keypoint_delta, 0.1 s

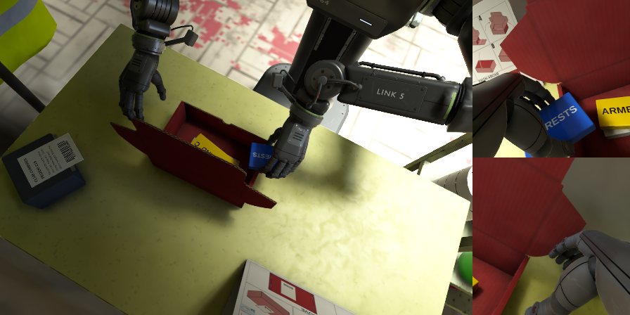R -136 597 324, 9 95 -31, -49 -23 -84, 69, tips 12 -1 105, 18 80 105, 3 80 105, -10 80 102, -23 78 90. L 116 615 227, -29 96 1, 20 6 98, 53, tips 13 -7 104, 18 -73 106, 3 -72 105, -10 -72 102, -23 -71 92. Base. Camera 730, 7 94 34, 100 -8 0

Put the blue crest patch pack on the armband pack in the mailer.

R445481495479506499496490486t500500500i500500500m500500500r500501500l499503499 L434504511503497498497502531t501484499i500508500m501504500r500502500l499501500 B500500500
